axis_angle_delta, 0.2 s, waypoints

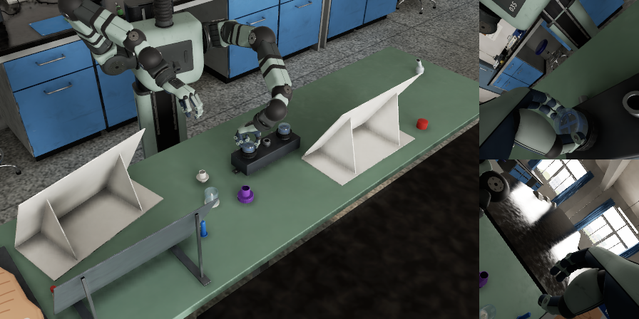R 556 -114 307, 31 12 -94, 88 35 33, 29, tips 12 18 104, 20 60 105, 5 60 105, -8 34 56. L 518 98 93, 0 -1 -100, 82 57 0, 35, tips 20 -16 105, 18 -65 105, 3 -62 106, -9 -36 47. Base. Camera 1681 -562 1097, -69 37 -62, 47 88 0

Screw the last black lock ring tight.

right position: -0.1 0.0 0.1; rotation: -0.15 -0.99 0.08 0.1; gripper: 2.9; thumb: 0.0 0.0 0.0; index: 0.0 0.0 0.0; middle: 0.0 0.0 0.0; ring: 0.0 0.0 0.1
left position: -0.1 0.2 0.3; rotation: 0.04 -0.01 -1.00 7.2; gripper: 2.0; thumb: -1.0 -3.4 -1.3; index: -0.1 1.9 -0.5; middle: 0.1 1.7 -0.7; ring: 0.0 0.0 0.0
base: 0.0 0.0 0.0
